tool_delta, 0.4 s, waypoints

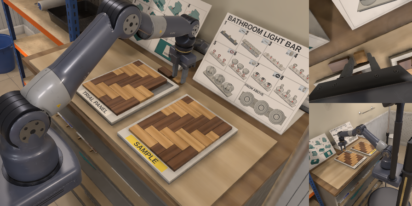R 157 698 991, 0 100 0, 59 0 -81, 43. Base. Camera 741, 5 65 76, 100 -8 0

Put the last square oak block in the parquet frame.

R500499505500500500500 B500500500
